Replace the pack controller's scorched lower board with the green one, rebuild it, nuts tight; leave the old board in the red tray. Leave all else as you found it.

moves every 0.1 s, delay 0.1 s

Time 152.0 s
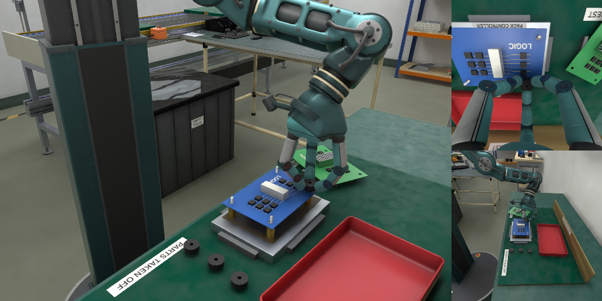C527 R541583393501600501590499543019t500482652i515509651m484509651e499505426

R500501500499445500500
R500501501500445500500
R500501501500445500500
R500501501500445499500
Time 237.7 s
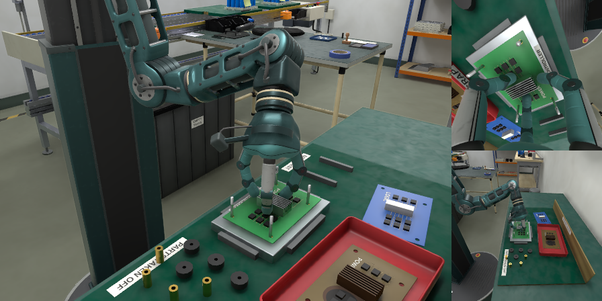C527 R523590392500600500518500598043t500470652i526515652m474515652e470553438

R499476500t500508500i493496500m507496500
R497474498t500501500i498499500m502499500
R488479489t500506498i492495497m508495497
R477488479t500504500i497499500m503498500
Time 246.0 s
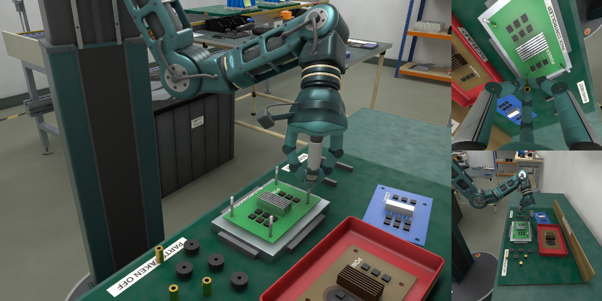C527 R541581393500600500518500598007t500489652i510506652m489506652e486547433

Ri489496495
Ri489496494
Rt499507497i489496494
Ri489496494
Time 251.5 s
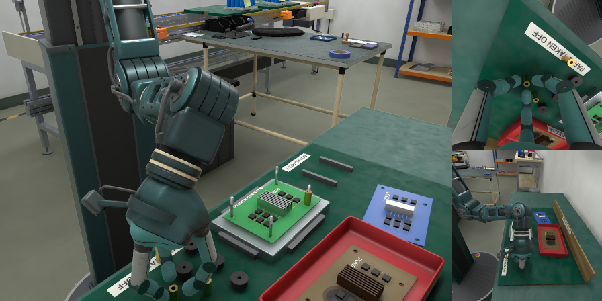C527 R487594345500600500561500579023t500480652i517510653m483510653e468548416

R500507500t500505500i495497500m505497500
R500503500
R500501500t500505500i495497499m505497499
Rt500505500i495497499m505497499
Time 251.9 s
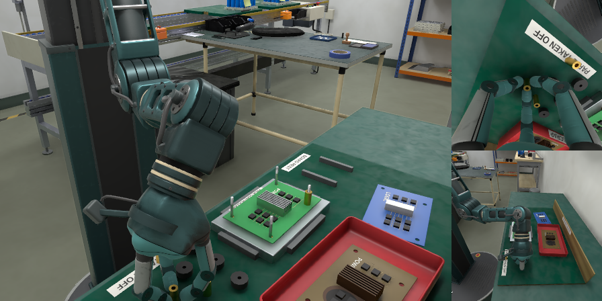C527 R487596345500600500561500579014t500485652i513507653m487507653e468548416

Rt500505500i495497500m505497500
Rt500501499i499499499m501499499
Rt500503498i495497497m506497497
Rt500507496i491495494m510494494
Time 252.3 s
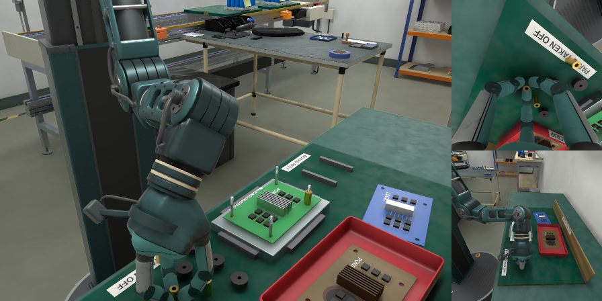C527 R487596345500600500561500579009t500487653i511506653m489506654e468548416

Rt500508495i489494493m511494493
Rt500508496i490494494
hold
hold
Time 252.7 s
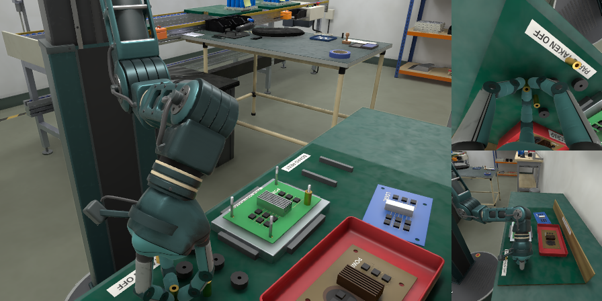C527 R487596345500600500561500579007t500488652i510506652m490506652e468548416

R500491500
R500482500
R500475500
R501471500
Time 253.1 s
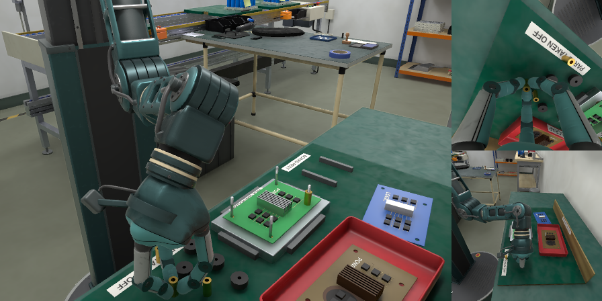C527 R487591345500600500561500579007t500488652i510506652m490506652e468548416

R503469502
R508471506
R518481514
R529492522
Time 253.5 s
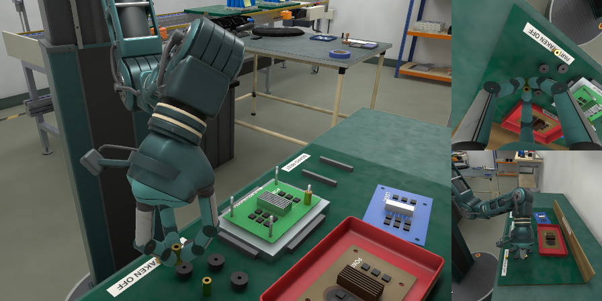C527 R490578347500600500561500579007t500488652i510506652m490506652e470546414

R536498528
R539501531
R540502531
R538502529
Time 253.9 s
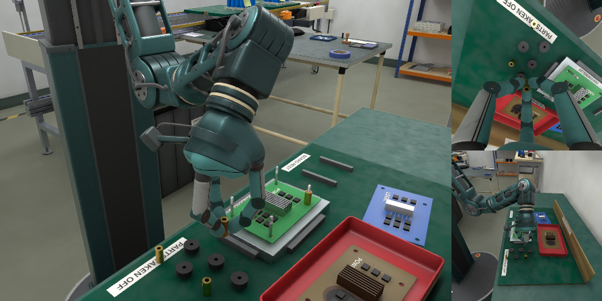C527 R506578359500600500561501579007t500488652i510506652m490506652e476546418

R532501525
R526501520
R519501514
R512500510
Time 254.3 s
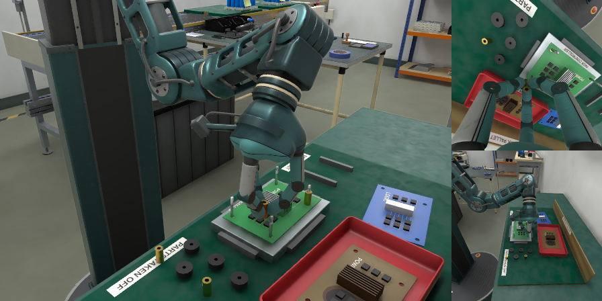C527 R520578369500600500561501579007t500488652i510506652m490506652e482545422

R506499505
hold
hold
hold
hold
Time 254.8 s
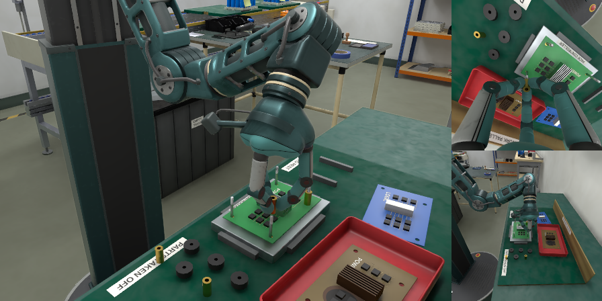C527 R522578371500600500561500579007t500488652i510506652m490506652e484545422

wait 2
R500502500
R500505501
R500506501
R500505500
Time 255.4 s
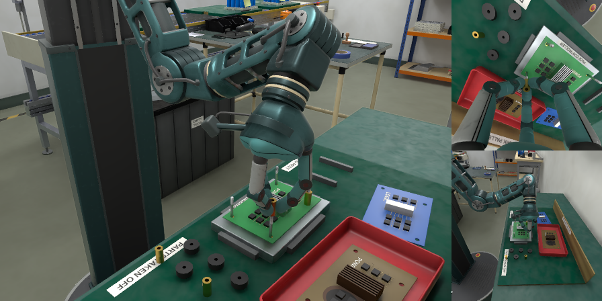C527 R522580371500600500561500579007t500488652i510506652m490506652e484545423

R500505500
R500504500
R500503500
R500502500
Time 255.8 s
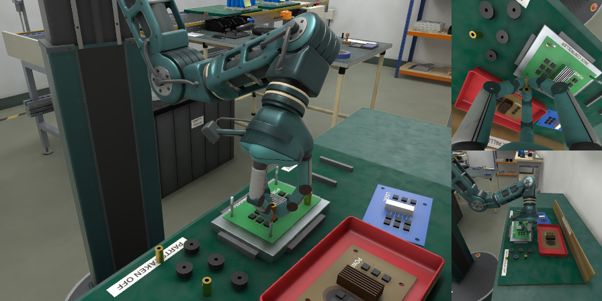C527 R522581371500600500561500579007t500488652i510506652m490506652e483545423

hold
hold
R500505500
R500510500
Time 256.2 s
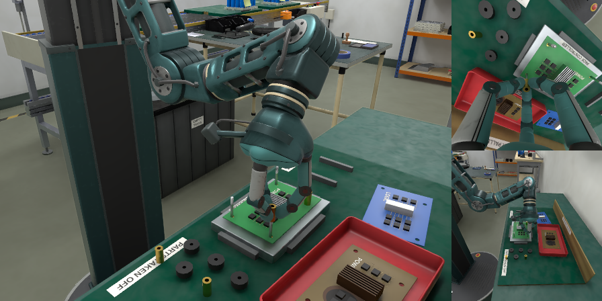C527 R522582371500600500561500579007t500488652i510506652m490506652e483545423

R500513500
R500514500
R500512500
R500509500t500505498i493496496m508495496
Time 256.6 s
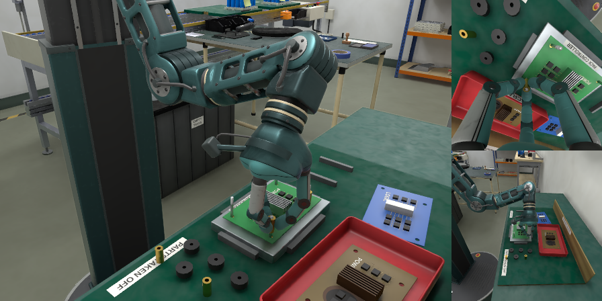C527 R522587371500600500561500579007t500488652i510506652m490506652e482546424

R500505500t500502499i497499499m503498499
R500502500t500499500i501500500m499500500
Rt500499500i501501500m499501500
Rt500498500i502501500m498501500
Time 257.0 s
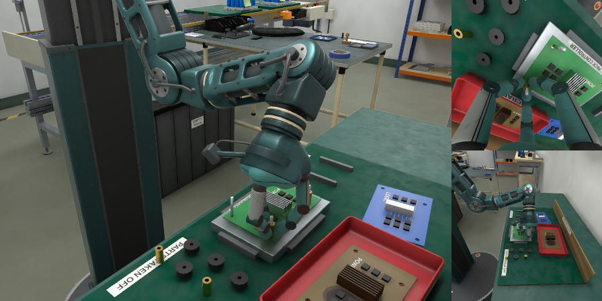C527 R522590371500600500561500579010t500486652i511506652m489506652e481546424

Rt500501500i499500500m500500499
Rt500497500i502501500m498501500
Ri502501500m497501500
hold
Rt500498500i503502500m497502500
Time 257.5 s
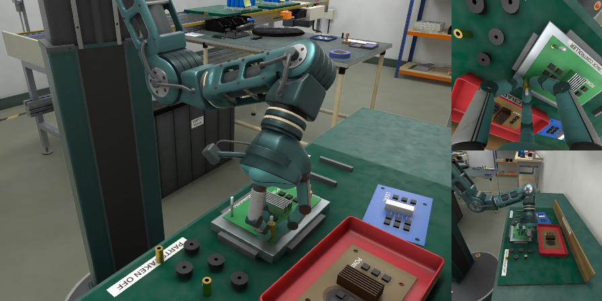C527 R522590371500600500561500579016t500483652i513508652m486508652e481546424

hold
Rt500499500
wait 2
R500492500
R500482500t500498500i501501500m499501500
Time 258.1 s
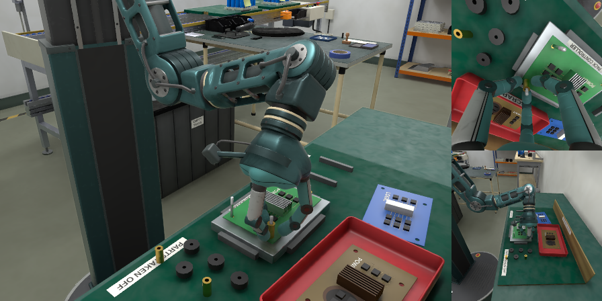C527 R522590371500600500561500579020t500482652i516509652m484509652e481546424

R498475500
R494473499
R479482496
R462493493
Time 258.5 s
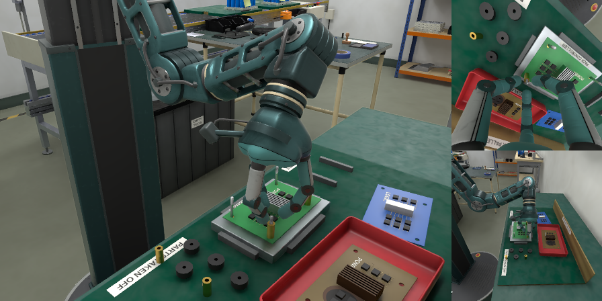C527 R521580371500600500561500579023t500480652i517510652m483510652e483546423

R452499492
R449500492
R449500492
R451500491
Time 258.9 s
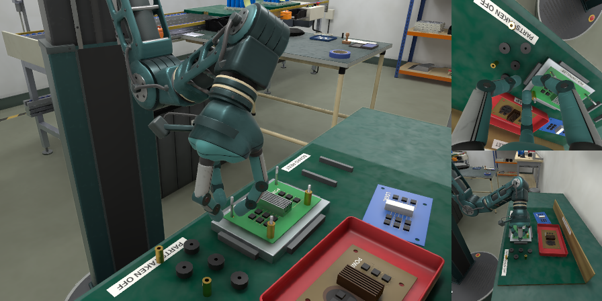C527 R505578368500600500561500579023t500480652i517510652m483510652e472550425

R457504492
R463510493
R476519496
R488525498
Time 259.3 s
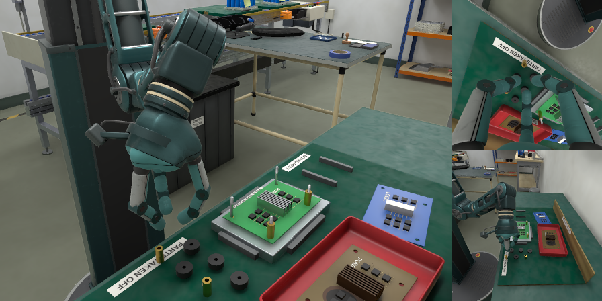C527 R484580365500600500561500579023t500480652i517510652m483510652e462553429

R496522499
R499516500
R500508501
hold
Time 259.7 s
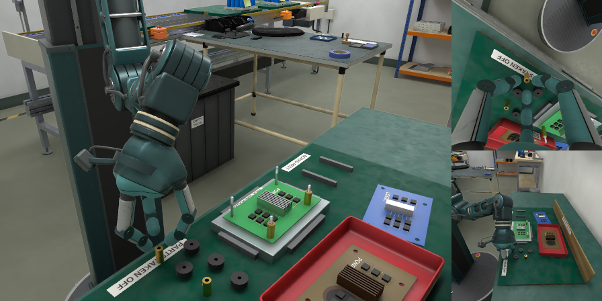C527 R479590364500600500561500579023t500480652i517510652m483510652e459554432

R500500500
hold
hold
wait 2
R501507500
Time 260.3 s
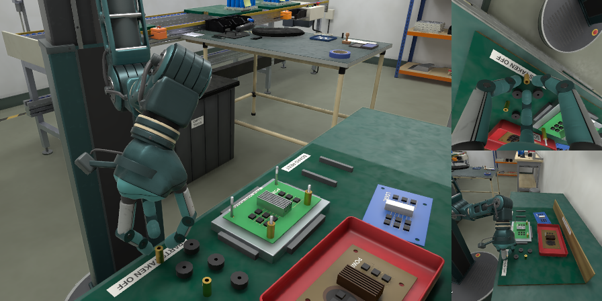C527 R479590364500600500561500579023t500480652i517510652m483510652e459554433

R501513499
R501513499
R500510500t500502500i498499500m502499500
R500507500t500504500i496498500m504498500
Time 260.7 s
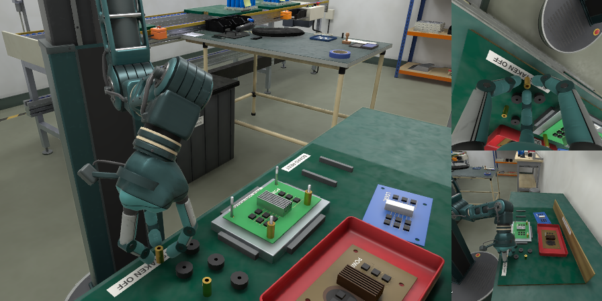C527 R479595364500600500561500579023t500480652i517510652m483510652e459554433

Rt500504500
Rt500504500i496498500m504498500
R500500500t500504500i496498500m504498500
Rt500504500i496498500m504498500
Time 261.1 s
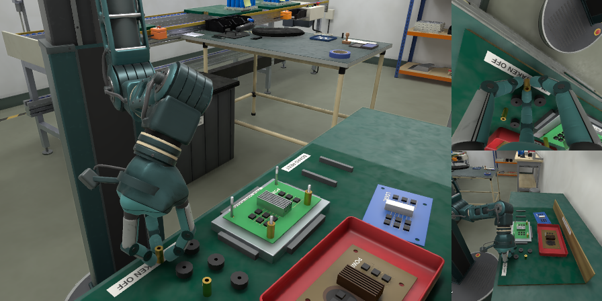C527 R479596364500600500561500579013t500485652i513507652m487508652e459554434

Rt500504500i496498500m504498500
Rt500501500i499500500m501500500
Rt500503498i495497497m505497497
Rt500506496i491495494m509495494
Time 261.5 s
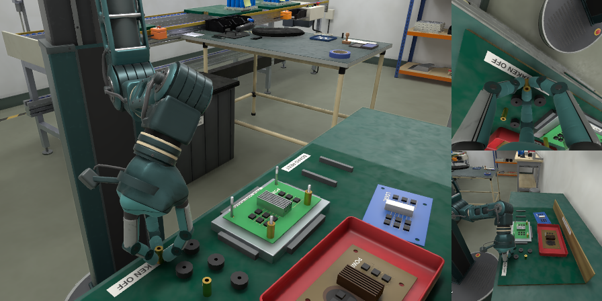C527 R479596364500600500561500579009t500487653i511506653m489507653e459554434

Rt500508496i489494493m511493493
hold
hold
R500491500
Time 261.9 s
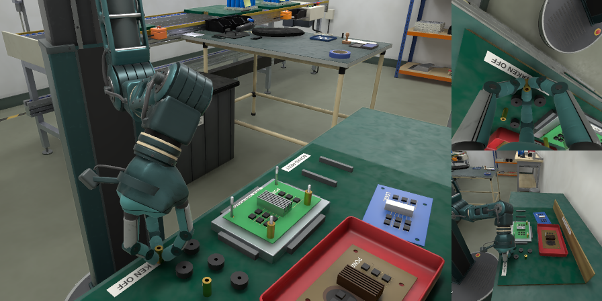C527 R479596364500600500561500579007t500488652i510506652m490506652e459554434

R500481500500499500500
R500474500500498500500
R501471501500498500500
R504470503501498500500
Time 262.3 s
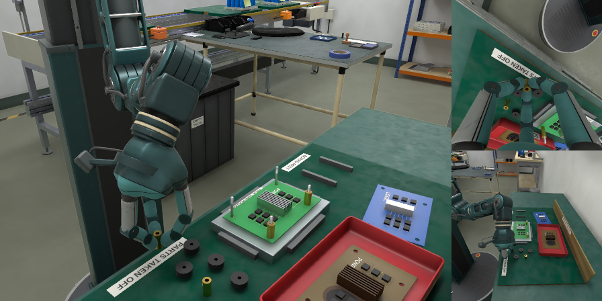C527 R479587364500600500559500581007t500488652i510506652m490506652e459554432

R510471507501498500500
R521481515500498500500
R531493523500498500500
R537500527500498500500
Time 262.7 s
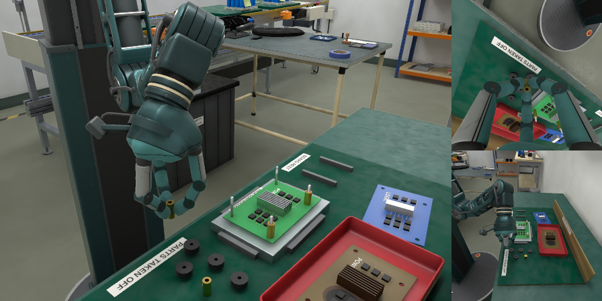C527 R486578369500600500557500582007t500488652i510506652m490506652e463553430

R539502528501498500500
R535502525501498500500
R528501521
R520501515500498499500
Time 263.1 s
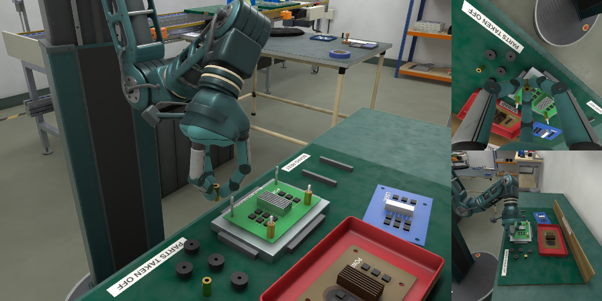C527 R502578380500600500554500584007t500488652i510506652m490506652e467552432

R513500509500498499500
R506500504
R502500501501499500500
hold
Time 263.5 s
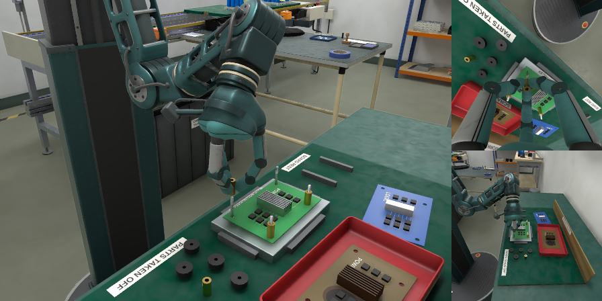C527 R507578384500600500553500585007t500488652i510506652m490506652e470552433

R500500500
hold
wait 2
R500502500
R500504501
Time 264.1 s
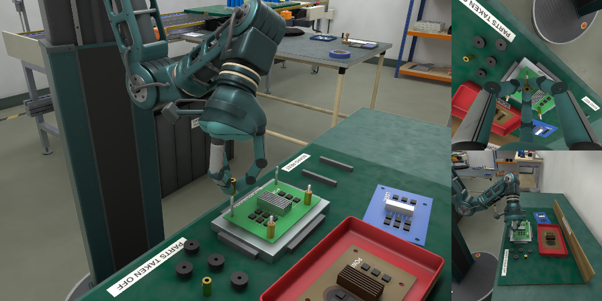C527 R507578384500600500552500585007t500488652i510506652m490506652e470552433

R500505501
R500506500
R500505500
R500504500
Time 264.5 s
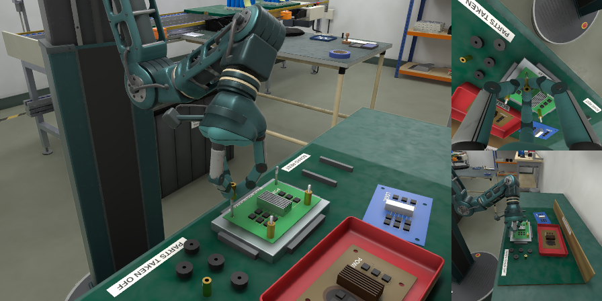C527 R507581384500600500552500585007t500488652i510506652m490506652e469552434

R500503500
R500502500
R500501500
hold
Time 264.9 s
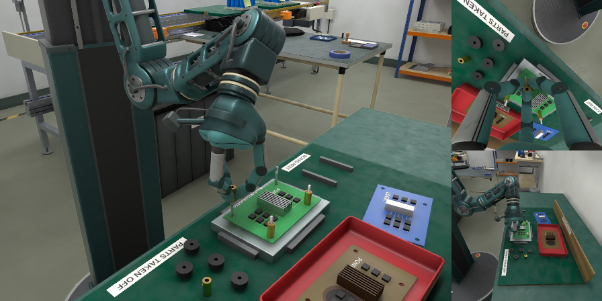C527 R507582384500600500552500585007t500488652i510506652m490506652e468553434

hold
R500505500
R500510500
R500513500
R500513500
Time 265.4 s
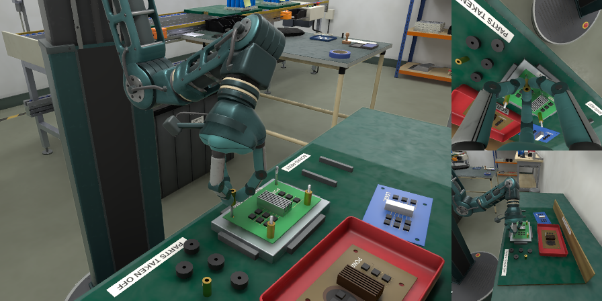C527 R507584384500600500552500585007t500488652i510506652m490506652e468553435

R500512500
R500509500t500505497i493496496m508496496
R500506500t500502499i497498499m503499499
Rt500499500i501500500m499500500
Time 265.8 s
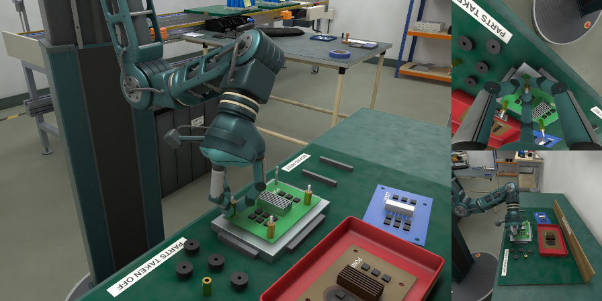C527 R507589384500600500552500585007t500488652i510506652m490506652e466553436

Rt500499500m499501500
Rm500500499
Rm500500499
Rt500496500i503502500m497502500
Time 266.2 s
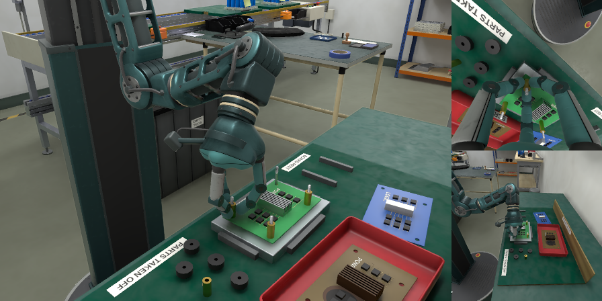C527 R507590384500600500552500585010t500487652i512507652m488507652e466553436

Rt500495500i504502500m496502500
Rt500496500
hold
hold
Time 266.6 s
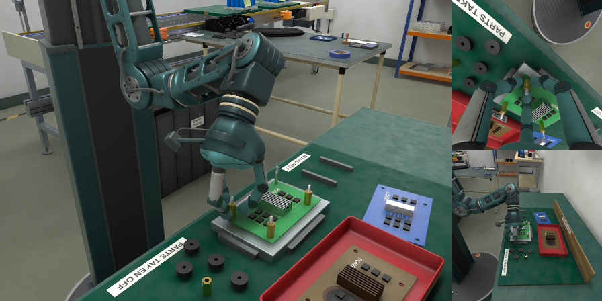C527 R507590384500600500552500585018t500482652i515508652m485509652e466553436

Ri501501500
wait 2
R500493500
R500484500t500498500i501501500m498501500
R500477500
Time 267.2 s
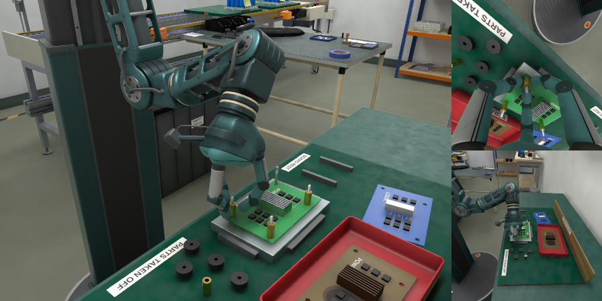C527 R507588384500600500552500585020t500482652i516509652m484509652e466553436

R499475497t500499501
R496481484
R493490470
R490496459
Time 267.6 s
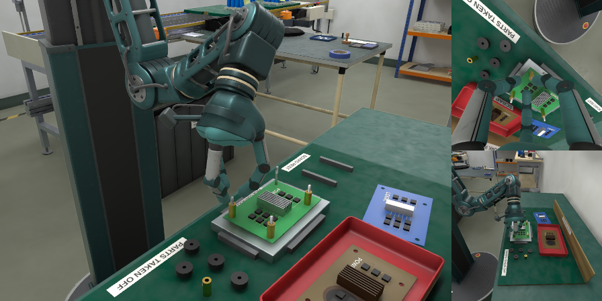C527 R506579379500600500552500585023t500480653i517510652m483510652e470552432

R489499455
R489500455
R489501457
R491506462
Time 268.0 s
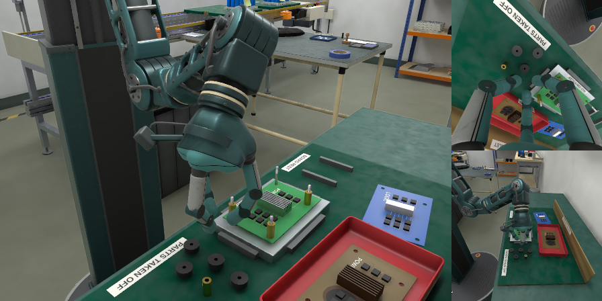C527 R501578360500600501552499585023t500481653i517510652m483510652e472549422

R493512469
R495519481
R498524492
R500521499
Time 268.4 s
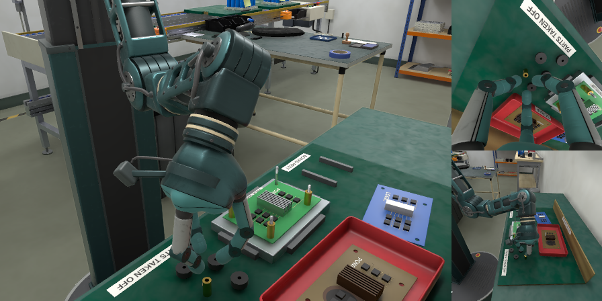C527 R498585348500600501552499585023t500481653i517510652m483510652e472546415

R500513500
R500507500
hold
hold
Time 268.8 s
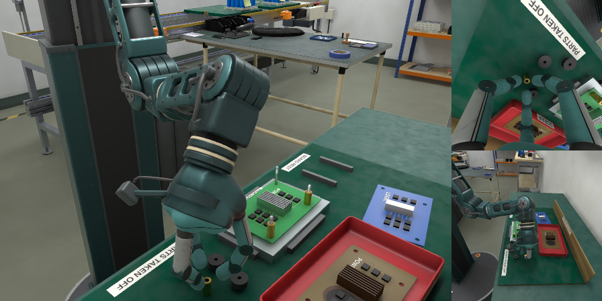C527 R498590348500600500552500585023t500481653i517510652m483510652e472547416

hold
hold
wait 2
R500507500
R500513500
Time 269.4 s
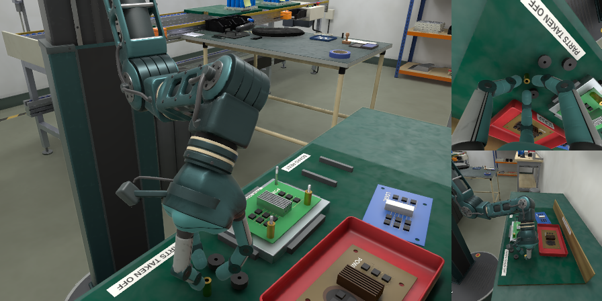C527 R498590348500600500552500585023t500481653i517510652m483510652e472547417

R500513500
R500510501t500503499i498499500m501499500
R500506500t500506499i496498500m503498500
R500503500t500505500
